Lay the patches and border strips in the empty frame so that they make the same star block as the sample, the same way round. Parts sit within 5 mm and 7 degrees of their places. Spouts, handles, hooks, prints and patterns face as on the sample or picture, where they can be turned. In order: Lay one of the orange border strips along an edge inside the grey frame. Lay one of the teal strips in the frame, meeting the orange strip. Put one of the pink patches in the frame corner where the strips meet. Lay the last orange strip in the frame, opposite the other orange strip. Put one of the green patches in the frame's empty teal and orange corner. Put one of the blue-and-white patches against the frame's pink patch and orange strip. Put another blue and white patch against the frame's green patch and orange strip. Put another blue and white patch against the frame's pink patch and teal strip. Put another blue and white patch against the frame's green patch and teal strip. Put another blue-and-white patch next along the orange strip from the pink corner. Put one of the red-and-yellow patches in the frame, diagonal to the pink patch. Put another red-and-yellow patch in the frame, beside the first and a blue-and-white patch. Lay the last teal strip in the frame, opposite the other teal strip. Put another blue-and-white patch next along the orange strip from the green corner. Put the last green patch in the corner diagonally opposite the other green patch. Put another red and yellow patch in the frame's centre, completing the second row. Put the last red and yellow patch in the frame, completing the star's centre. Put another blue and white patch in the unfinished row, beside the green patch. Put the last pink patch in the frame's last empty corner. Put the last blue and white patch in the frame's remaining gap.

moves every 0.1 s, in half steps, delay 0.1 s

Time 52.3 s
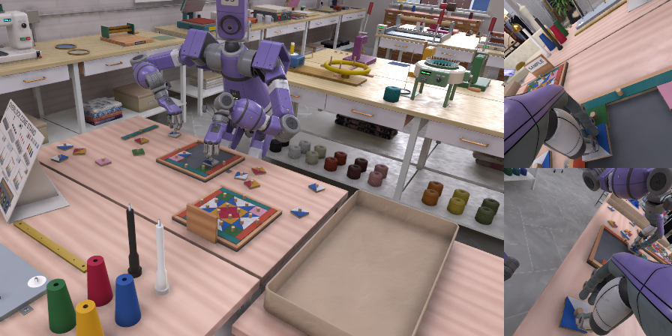C527 R425686690500600500580500440015t515532625i524561626m507563626r490541565e372638769 L473683615503600500530499595004t516462625i524444625m506443626r490460565e549662652

R500514500t500505500i500493500m500494500 L500512500
R501506499t500505500i500493500m500494500 L501514499
Rt500505500i499494500m500494500 L501512496
Rt500502499i499498499m500499499 L500510494
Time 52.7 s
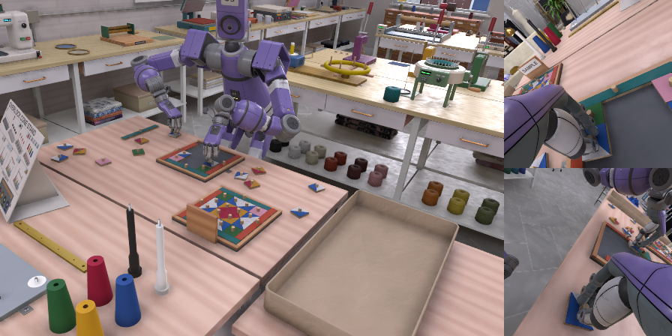C527 R425689689500600500580500440004t515536625i524554627m507556626r490541565e373639768 L473686615503600501531498595004t516462625i524444625m506443626r490460565e550663653

Ri499499499 L500508497
Ri500501499r500500499 L500506500
Ri500502499 L500506500
hold
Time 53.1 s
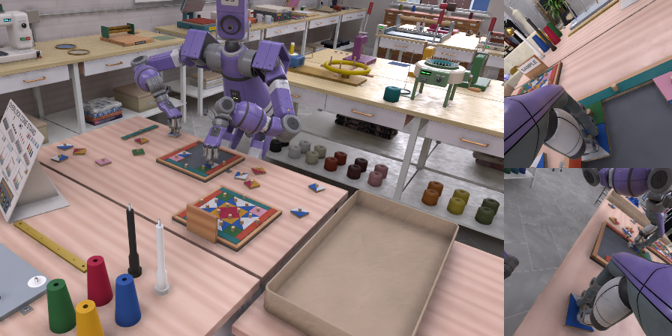C527 R425689689500600500580500440005t515535625i523552626m507556625r490541565e373639768 L473687615503600501531499595003t516462625i524444625m506444626r490460565e550663653

hold
hold
R500482500 Lt499497499
R500464497 L500504500t500499500m500501500
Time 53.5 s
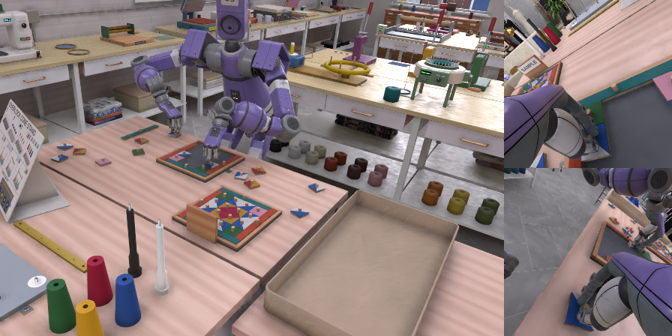C527 R425689690500600500580500440005t515536625i524554625m507557625r490541565e372638768 L473687615503600501531499595003t516462625i524444625m506444626r490460565e550663653

R503454486 L500502500t500501500i500499500m500499500
R508456469500502500500e497506458 L500500500t500501500i500498500m500498500
R518466442500506500500e501524428 L500498500t500502500i500497500m500498500
R525480421500508500500e510542405 L500494500t500502500i500497500m500497500
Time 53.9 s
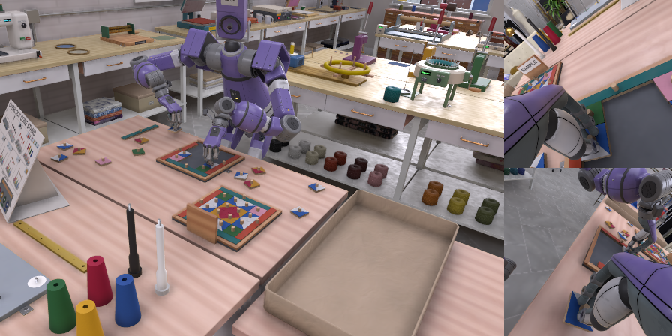C527 R426679685500600500579500439005t515536625i524554625m507557625r490541565e372640761 L473687615503600501531498595006t516464625i524443625m506442626r490460565e550663653

R531492407500508500500 L501482499t500506500i500494500m500494500
R533498402500508500500 L501472499t500508499i500492500m500492499r500500501
R533500402500508500500 L511464494499496501500i500494500m500494499
R531500404500510500500 L523466489499492501500t500503499
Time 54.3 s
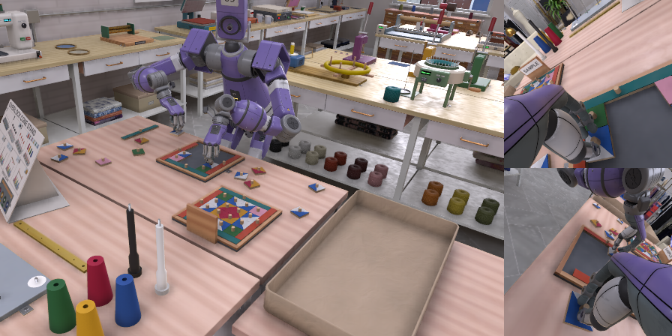C527 R434678663500600501575500434005t515536625i524554625m507557625r490541565e377649738 L474682614503600500530499595022t515471625i524435625m506434625r490460565e549662651

R531500404499510501500 L544474479500486500500e527480496
R533500402499508501500 L561486470500480500500e540480500
R531500401499508501500 L571494466499476501500m500501500
R531500401497510500500 L572500465500474503500
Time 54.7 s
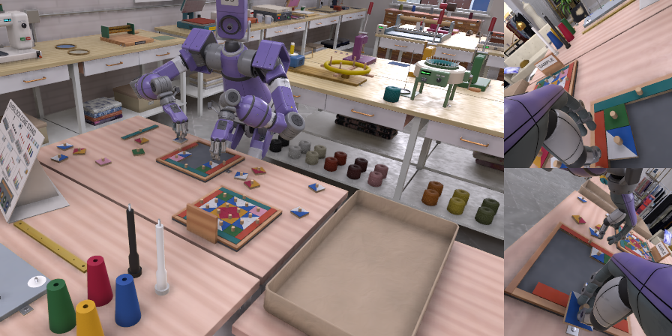C527 R440678643500600501571501429005t515536625i524554625m507557625r490541565e386650719 L486678609502600500517499599023t515472624i524434625m506434625r490460566e557658652

R531498404497510500500 L574500463500474503500
R530502408499508499500 L572502465499474501500
R525504421499506501500 L561502470499480501500
R518510439499506501500 L545508477500484500500
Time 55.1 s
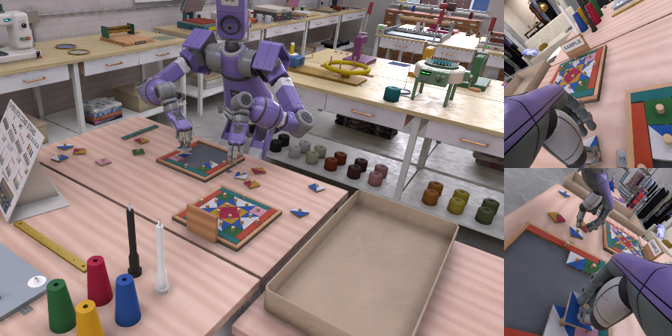C527 R447678624500600501566501425005t515536625i524554625m507557625r490541565e397648703 L500678602500600500499500600023t515472624i524434625m506434625r490460566e565656654

R508522463 L528518486500490500500
R503530483 L511526494
R500522494 L503518500
hold
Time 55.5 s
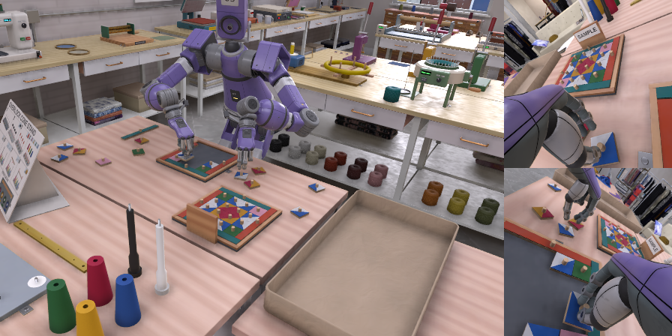C527 R448683618500600501565501424005t515536625i524554625m507557625r490541565e401649701 L504682600500600500495500600023t515472624i524434625m506434625r490460566e568657656

hold
hold
R500502503497494503500 L500516500t500498500i500502500m500502500
R501502504496488507500 L500530500t500496500i500504500m500504500
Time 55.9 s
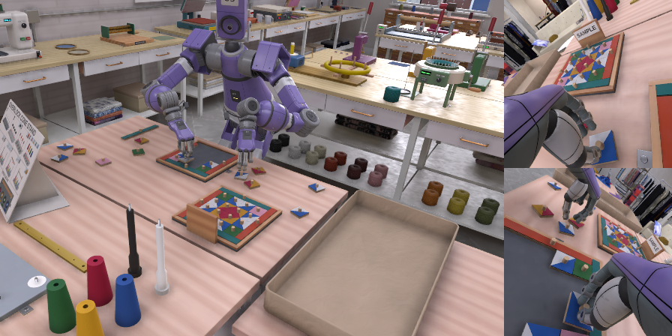C527 R448683619499600500566500425005t515536625i524554625m507557625r490541565e401650701 L504683600500600500495500600022t515472624i524435625m506435625r490460566e568657657

R503506503497490506500 L500534500i500504500m500504500
R501508501 L500524500t499497500i500505500m500504500
R500512500 L500516500t499497500i500505500m500504500
R500514500 Lt500497500i500505500m500504500
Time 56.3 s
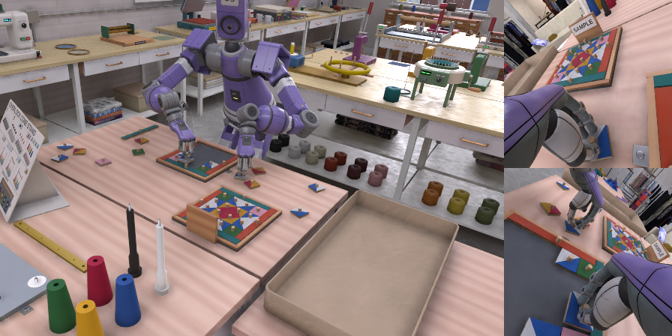C527 R448684619497600498569501428005t515536625i524554625m507557625r490541565e401650701 L504689600500600500495500600012t515467624i524441625m506440625r490460566e568659658

R497514500 Lt500497500i499505500m500504500
R494510497 L500500500t500497500i499505500m500504500
R494506497 Lt500496500i500505500m500505500
R499504499 Lt500501500i500501500m501500500
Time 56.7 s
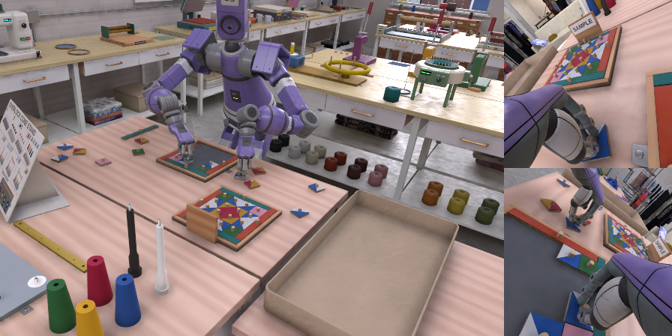C527 R448687619497600498569501428005t515536625i524554625m507557625r490541565e401651701 L504689600500600500495500600005t515465624i524445626m506445625r490460566e568659659

R500504500 Lt500499499m500500499
Lr500500499
hold
hold
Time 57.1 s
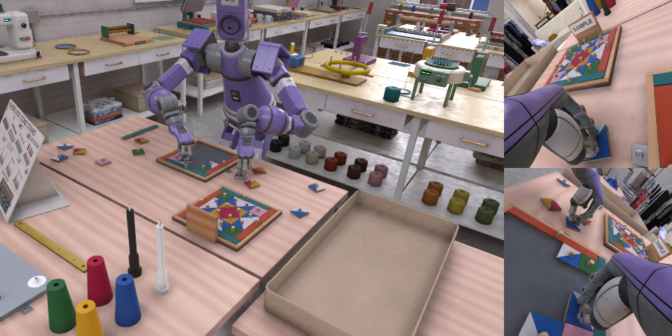C527 R448687619497600498569501428005t515536624i524554625m507557625r490541565e401651701 L504689600500600500495500600006t515465624i524445626m506444625r490460565e568659659

L500482500e500488492
R500500500t500501500m500499500 L500464500
R500498500t500499500i500501500m500501500 L497452500500504500500
Rt500498500i500502500m500502500 L492456503500510500500
